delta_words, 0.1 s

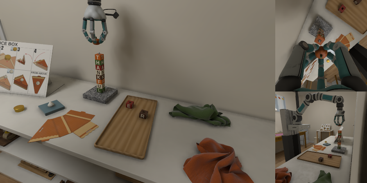R -199 105 749, 0 100 0, -63 0 -78, 33, tips 0 -23 146, 23 -7 146, 15 20 146, -15 20 146, -23 -7 146. Base. Camera 431, 3 45 89, 100 -7 0

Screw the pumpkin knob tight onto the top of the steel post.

R right 1 down 4 away 2 close 15t500509496i488503495m493490495r508490495l512505494 B500500500
